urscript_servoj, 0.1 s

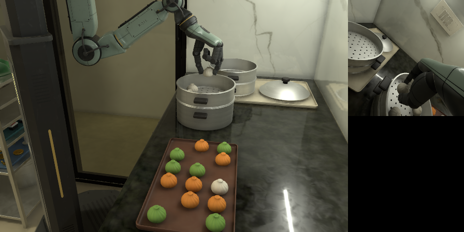R joints 30 -6 130 -14 -88 9, 431 -243 979, -5 -9 -99, 71 -70 3, 16, tips 20 31 149, 21 79 151, 8 53 78, -13 51 69. Torso joints 740. Base. Camera -247 -1131 1336, 46 77 -44, 86 -52 0
servoj([0.5179, -0.0970, 2.2652, -0.2447, -1.5298, 0.1587])
rq_move(218)
set_thumb([0.020, 0.031, 0.149])
set_index([0.021, 0.079, 0.151])
set_middle([0.008, 0.053, 0.078])
set_ring([-0.013, 0.051, 0.069])
set_torso([0.740])
set_base([0.000, 0.000, 0.0000])

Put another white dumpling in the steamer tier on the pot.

servoj([0.5210, -0.1041, 2.2563, -0.2393, -1.5128, 0.1594])
rq_move(251)
set_thumb([0.021, 0.036, 0.148])
set_index([0.021, 0.074, 0.149])
set_middle([0.008, 0.053, 0.079])
set_base([0.000, 0.000, -0.0004])
